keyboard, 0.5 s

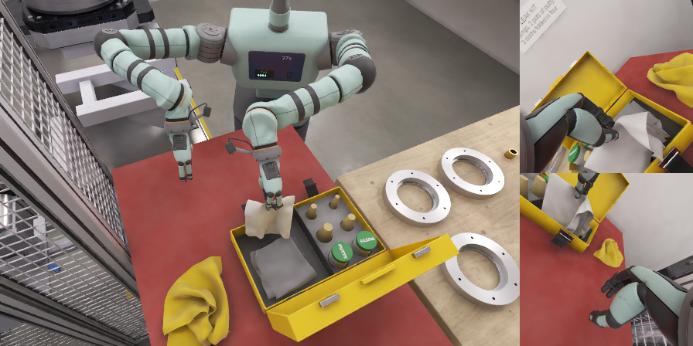R -177 679 504, 0 100 0, 9 0 -100, 34, tips 13 16 105, 18 63 105, 3 63 105. L 42 641 372, 3 98 -20, -34 20 92, 0, tips 12 -30 105, 18 -41 105, 2 -41 106. Base. Camera 792, 2 81 59, 100 -3 0

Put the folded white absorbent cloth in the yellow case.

R> x1 L> a3 f30 w6
